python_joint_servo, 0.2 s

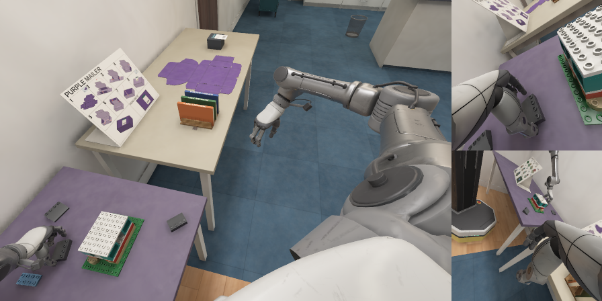R joints 31 71 -38 79 115 -76 -89, 541 -498 164, 0 0 -100, 0 100 0, 57, tips 13 14 134, 25 87 136, 7 88 135, -11 43 71. L joints 49 59 -83 79 -123 18 -150, 609 303 30, 0 0 -100, -93 37 0, 50, tips 11 -5 134, 16 -96 136, 7 -47 80, -11 -43 72. Torso joints 823. Base. Camera 122 -43 779, 55 -36 -75, -54 -84 0
right.servo_j([0.538, 1.236, -0.669, 1.386, 2.008, -1.322, -1.546])
right.gripper.move(0.057)
right.move_thumb(0.013, 0.014, 0.134)
right.move_index(0.025, 0.087, 0.136)
right.move_middle(0.007, 0.088, 0.135)
right.move_ring(-0.011, 0.043, 0.071)
left.servo_j([0.847, 1.030, -1.448, 1.371, -2.152, 0.316, -2.622])
left.gripper.move(0.050)
left.move_thumb(0.011, -0.005, 0.134)
left.move_index(0.016, -0.096, 0.136)
left.move_middle(0.007, -0.047, 0.080)
left.move_ring(-0.011, -0.043, 0.072)
torso.move(0.823)
base.move(0.000, 0.000, 0.000)

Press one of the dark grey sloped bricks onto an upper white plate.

right.servo_j([0.538, 1.237, -0.669, 1.387, 2.008, -1.322, -1.546])
left.servo_j([0.834, 1.014, -1.447, 1.349, -2.165, 0.304, -2.620])
left.move_middle(0.007, -0.047, 0.081)
